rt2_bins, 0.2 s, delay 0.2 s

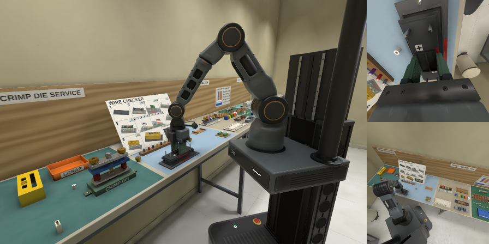R 423 -112 45, 0 -1 -100, -59 81 -1, 37. Base. Camera 539 588 366, -19 -95 -26, -98 21 -3

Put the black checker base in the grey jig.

0 128 128 124 128 128 128 254 128 128 128
